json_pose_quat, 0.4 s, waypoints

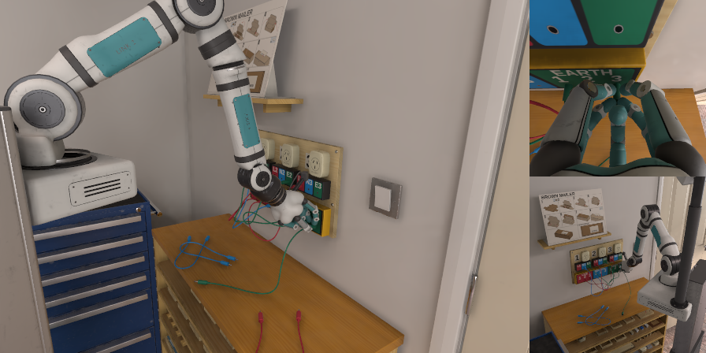R 587 -308 203, 67 -31 -68, -74 -31 -59, 16, tips 0 -18 147, 17 -5 147, 2 10 144, 12 -17 93, -13 0 144. Camera -250 -697 593, 81 53 -26, 55 -84 2
{"arm": {"position": [0.587, -0.308, 0.203], "rotation": [0.101, -0.710, 0.580, -0.388], "gripper": 0.016, "thumb": [0.000, -0.018, 0.147], "index": [0.017, -0.005, 0.147], "middle": [0.002, 0.010, 0.144], "ring": [0.012, -0.017, 0.093], "little": [-0.013, 0.000, 0.144]}}

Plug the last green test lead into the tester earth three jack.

{"arm": {"position": [0.587, -0.307, 0.204], "rotation": [0.103, -0.708, 0.578, -0.392], "gripper": 0.023, "middle": [0.010, 0.018, 0.145], "ring": [0.013, -0.017, 0.093], "little": [-0.020, -0.004, 0.145]}}
